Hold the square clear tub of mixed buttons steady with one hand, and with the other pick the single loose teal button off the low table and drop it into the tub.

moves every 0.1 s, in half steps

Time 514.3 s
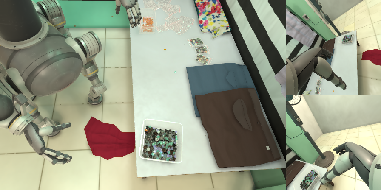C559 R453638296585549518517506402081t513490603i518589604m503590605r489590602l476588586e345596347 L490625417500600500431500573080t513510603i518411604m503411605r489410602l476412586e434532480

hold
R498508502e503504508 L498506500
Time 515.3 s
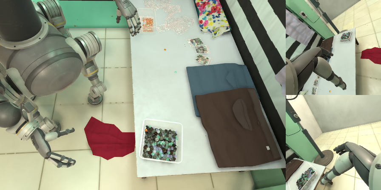C559 R453649296585549518517506402081t513490603i518589604m503590605r489590602l476588586e350605353 L490636417500600500431500573080t513510603i518411604m503411605r489410602l476412586e438537476

R500502502500500500500
hold
hold
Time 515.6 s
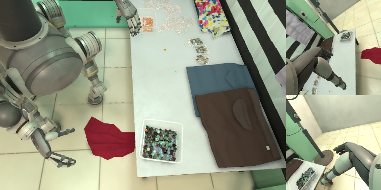C559 R454649296585549518517506402081t513490603i518589604m503590605r489590602l476588586e350605353 L490636417500600500431500573080t513510603i518411604m503411605r489410602l476412586e438537476

Li499500500m500504500r500501500
R498502500 Li498500500m500524497r500515501l500505502
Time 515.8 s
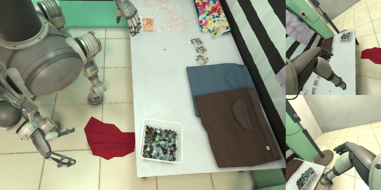C559 R454649296585549518517506402081t513490603i518589604m503590605r489590602l476588586e350605353 L490636417500600500431500573080t513510603i517411604m503414605r489411602l476412586e438537476

Li496500500m501545480r500540492l503528506
Li496500500m501544466r502552467l506550491
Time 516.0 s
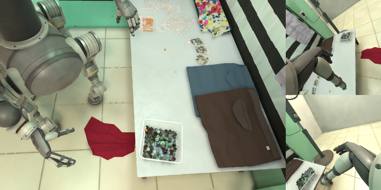C559 R453649296585549518517506402081t513490603i518589604m503590605r489590602l476588586e350605353 L490636417500600500431500573068t513510603i515411604m504448593r489441599l478431591e438537476

Lm501525463r502537454l505547467
Ll502525462
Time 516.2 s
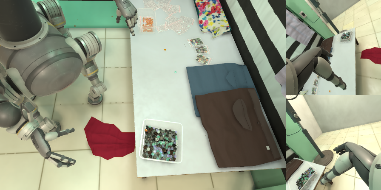C559 R453649296585549518517506402081t513490603i518589604m503590605r489590602l476588586e350605353 L490636417500600500431500573060t513510603i513412604m505462568r491467564l481468567e438537476

Lm501502491l501504474
Lm500501497l501499493
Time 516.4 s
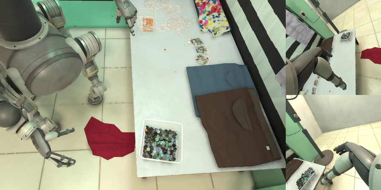C559 R453649296585549518517506402081t513490603i518589604m503590605r489590602l476588586e350605353 L490636417500600500431500573060t513511603i513412604m505463564r491467557l482468553e438537476

Lr500500499l500499497
Re494498489 Lm500500499l501500499
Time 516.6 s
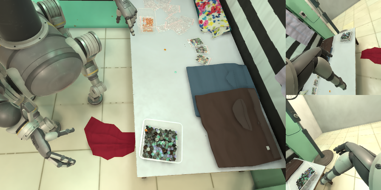C559 R453649296585549518517506402081t513490603i518589604m503590605r489590602l476588586e350605353 L490636417500600500431500573060t513511603i513412604m505464563r491467556l482468552e438537476

Re486498476
Re483498470 Ll500500499
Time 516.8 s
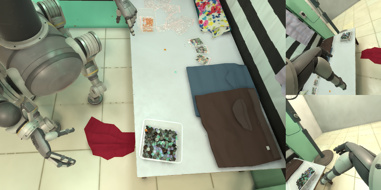C559 R453649296585549518517506402081t513490603i518589604m503590605r489590602l476588586e348605351 L490636417500600500431500573060t513511603i513412604m505463562r491467556l482468551e438538476

Re485498470
Re487496470
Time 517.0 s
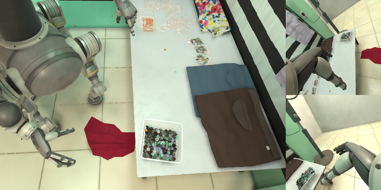C559 R453649296585549518517506402081t513490603i518589604m503590605r489590602l476588586e346605348 L490636417500600500431500573060t513511603i513412604m505463562r491467556l482468550e438537476

Re486496468
Re486496468
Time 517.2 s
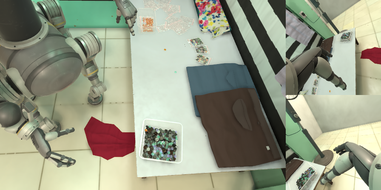C559 R453649296585549518517506402081t513490603i518589604m503590605r489590602l476588586e345604344 L490636417500600500431500573060t513511603i513412604m505463562r491467556l482468550e438537476

Re488496466
Re488496464
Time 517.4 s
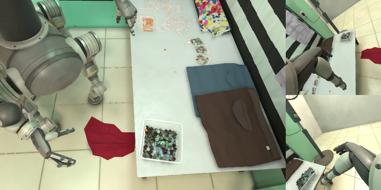C559 R453649296585549518517506402081t513490603i518589604m503590605r489590602l476588586e343604341 L490636417500600500431500573060t513511603i513412604m505463562r491467556l482468550e438537476

Re487494460
Re488494455
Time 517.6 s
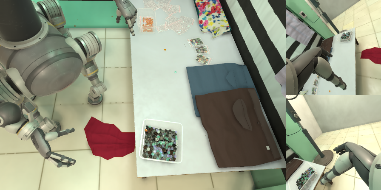C559 R453649296585549518517506402081t513490603i518589604m503590605r489590602l476588586e342603337 L490636417500600500431500573060t513511603i513412604m505463562r491467556l482468550e438537476

Re489492449
Re490490441
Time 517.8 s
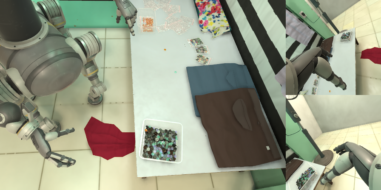C559 R453649296585549518517506402081t513490603i518589604m503590605r489590602l476588586e340602331 L490636417500600500431500573060t513511603i513412604m505463562r491467556l482468550e438537476

R509502503498498500500t500503501i500497501m500497500r500497500l500498501e499496445 L508504501500498500500t500497501i500503501
R526510510492492501500t500506501i500494501m500493500r500493500l500495503e516510465 L524516500500496500500t500494501i500507500
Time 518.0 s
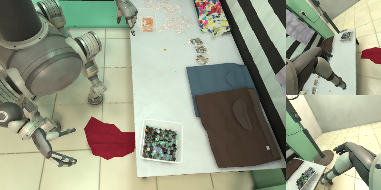C559 R455649296585550518518505402081t513491604i518587605m503588605r490588602l476586587e340602325 L491637417500600500431499572057t513509604i513414605m505463562r491467556l482468550e438538476

R546518519486486502500t500509501i500491501m500491500r500491500l500493503e533526480 L545528500500494500500t500492500i500509496
R564522528482478503500t500510500i500490500m500490500r500490500l500493503e547534480 L563538499500492500500t500490495i500510491
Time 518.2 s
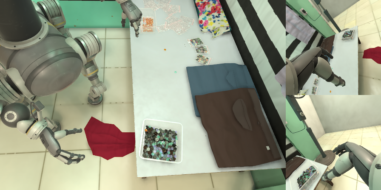C559 R460652299583552521524499403071t513497605i518580606m503582605r490582602l476581589e343604323 L497640417500600500429499570047t513503604i513423603m505463562r491467556l482468550e440543477

R572526528478474504500t500511500i500490500m500489500r500490500l501493503e557534464 L573546500500488500500t500489490i500509488
R572528528476474504500t500511500i500490500m500489500r500489500l500493502 L575550499500488498500t500489487i500509490
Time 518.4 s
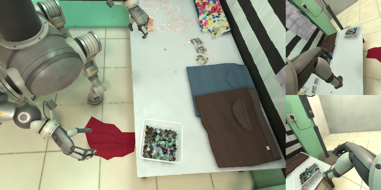C559 R468655302580555524534491406058t513504605i518574606m503574605r490575602l477578591e349608320 L505645417500600500426500567036t513495597i513429595m505463562r491467556l482468550e445551477

R568530527476474504500t500502500i500499500m500497500r500494500l500494502 L573550500500488500500t500490491i500509495
R565528525477474506500t500510500i500496500m500498500r500494500l500493501 L573550500500488500500t500490495i501509498
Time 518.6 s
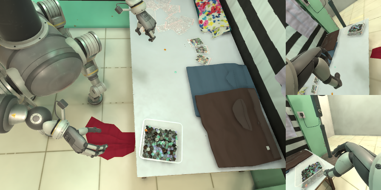C559 R474657304578557526541486410051t513507605i518571606m503571605r490571602l477574592e356612318 L511650417500600500424500565029t513490592i513433592m505463562r491467556l482468550e450559477

R561528522477474506500t500501500i500499500m500499500r500499500l500499500 L573552500500486500500t501490499i501505500
R558528520478474504500t500503500i500496500m500495500r500497500l500497500 L571554500500486500500t501495499i501505500
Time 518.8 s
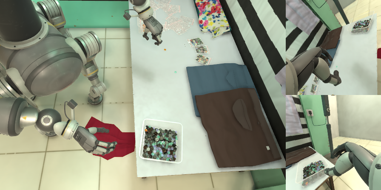C559 R481660307574562528550479416047t513511605i518570606m503571605r490569602l477571592e362614315 L519655417500600500420500561020t513484591i514438591m505463562r491467556l482468550e454567475

R554530521478474504500t500504500m500498500e557516476 L569556500500486500500i500504500
R552530519476474504500t501517497i500492499m500496499e556514472 L569556498500486498500i500503500
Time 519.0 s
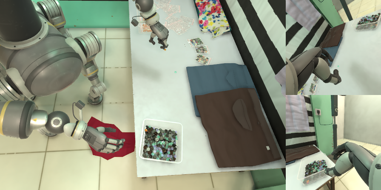C559 R488665310569566530560471425043t513513605i518568606m503568605r490567602l477569592e369616313 L529663417500600500417500555017t514482590i514441591m505463562r491467556l482468550e459574473

R547530516476474504500t500501500i500499500m500498500 L567558499500486498500t500499500
R545530515476474504500i500501500 L565560499500484500500
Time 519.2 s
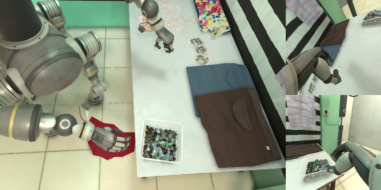C559 R493668311565570531567466434036t513518604i518566605m503567605r490567602l477569592e375617310 L536669417500600499414500550016t514481590i514442591m505463562r491467556l482468550e463581469

R542530511476476504500i500502500 L563562499500482500500t500497500i501504499m500500499r500499499l501500499
R540530511477476506500t500496500 L561564500502482500500t500499500i500501500m500500501l501500500
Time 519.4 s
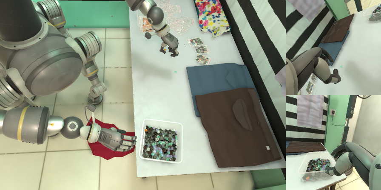C559 R497672313561573530573462444041t513513605i518567605m503567605r490567602l477569592e380618309 L543676416500600499410500544014t514480590i515444591m505463562r491466555l482468550e467588465

R536530510479474506500 L559566500502482500500t500499500i500501500m500500501
R534530506478474504500 L555570499500480500500t500499500i500498500
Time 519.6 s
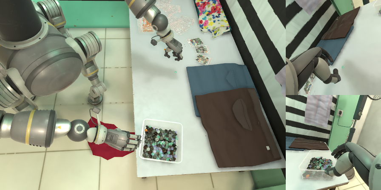C559 R501675314556577529579459455042t513512604i518567605m503567605r490567602l477569592e386618306 L549684416500600500407500538013t514480590i514443591m505464563r491466555l482468550e471594459

R528530507478476504500 L546568498500482500500i500499500
R523528504480480503500 L536562500
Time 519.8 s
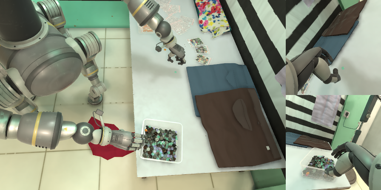C559 R504678314553580528583457466042t513512604i518567605m503567605r490567602l477569592e391619307 L554691416500600500405500532013t514479590i514443591m505463563r491466555l482468550e474600453

R520526501486486502500 L526552500
R520528501494492501500 L518540501500498498500
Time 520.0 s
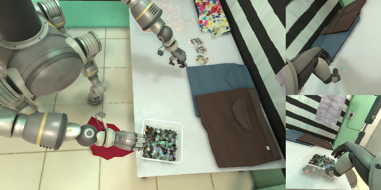C559 R506680314551581527585456470042t513512604i518567605m503567605r490567602l477569592e394620309 L556695416500600500405500532013t514479590i514443591m505463563r491466555l482468550e479603449

R514526500 L510524500
L504510499
